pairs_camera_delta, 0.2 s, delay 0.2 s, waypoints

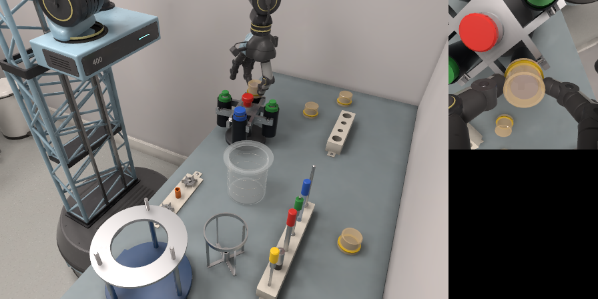R 103 -211 1142, -2 76 65, -49 -57 66, 40, tips 0 -32 174, 30 94 176, 0 32 177, -30 94 176. Base. Camera 746, 0 -76 -65

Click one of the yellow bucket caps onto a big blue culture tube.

position x=+0 y=-9 z=-8 rotation rx=+0.1 ry=-0.1 rz=+0.1 grip=-14 thumb thumb_x=+0 thumb_y=+28 thumb_z=-10 index index_x=+0 index_y=+0 index_z=+0 middle middle_x=+0 middle_y=-47 middle_z=-20 ring ring_x=+0 ring_y=+1 ring_z=+0 | base forward=+0 left=+0 turn_left=+0.0
